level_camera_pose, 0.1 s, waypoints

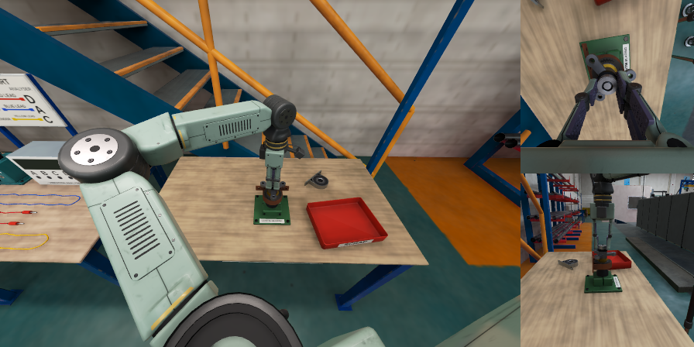R 47 429 430, 0 100 0, -17 0 -99, 31. Base. Camera 601, 0 68 74, 100 0 0
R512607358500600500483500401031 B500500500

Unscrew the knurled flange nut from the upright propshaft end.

R512607357500600499534499406022
